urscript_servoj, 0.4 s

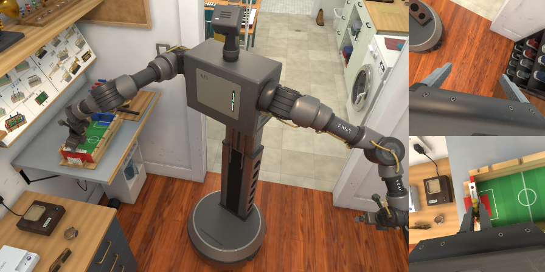R joints 95 -2 126 90 32 -6 64, 548 -563 1053, 20 -37 -91, -88 -48 0, 13. L joints -55 66 13 59 -69 -1 -100, -67 710 902, -41 -17 -90, -54 84 9, 110. Torso joints 943. Base. Camera 893 562 2074, -55 -46 -70, -63 78 -2
servoj([1.6610, -0.0423, 2.1910, 1.5765, 0.5633, -0.1053, 1.1140]) # right
rq_move(226) # right
servoj([-0.9590, 1.1466, 0.2268, 1.0270, -1.2046, -0.0133, -1.7418]) # left
rq_move(0) # left
set_torso([0.943])
set_base([0.000, 0.000, 0.0000])

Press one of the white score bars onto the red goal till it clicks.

servoj([1.6511, -0.0445, 2.1939, 1.5797, 0.5531, -0.1223, 1.1201]) # right
rq_move(254) # right
servoj([-0.9572, 1.1469, 0.2252, 1.0254, -1.2048, -0.0131, -1.7426]) # left
